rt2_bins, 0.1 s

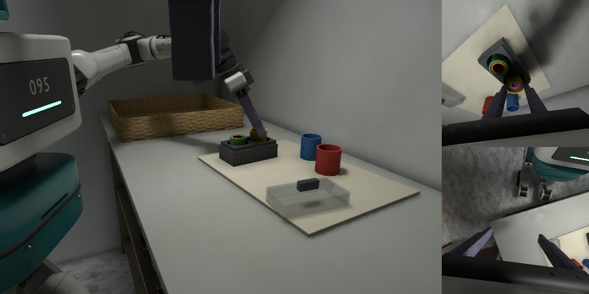R 399 -186 1084, 0 0 -100, 0 100 0, 128. L 504 390 868, 47 4 -88, -8 100 0, 47. Base. Camera 420 -449 1094, -2 95 -31, 100 2 -1

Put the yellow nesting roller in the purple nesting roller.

0 128 128 128 128 128 128 0 128 128 126 128 128 128 171 128 128 128
